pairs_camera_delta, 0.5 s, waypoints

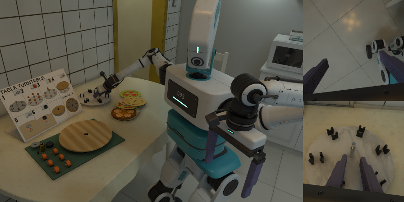R -385 -41 1708, -57 35 74, 68 -31 67, 32. L 205 203 661, -5 88 47, -50 -43 75, 128. Base. Camera 820, 5 -88 -47

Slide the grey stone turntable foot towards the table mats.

R: position x=-33 y=-10 z=+20 rotation rx=+0.0 ry=+0.1 rz=-0.1 | L: position x=+0 y=+0 z=+0 | base forward=+0 left=+0 turn_left=+0.0
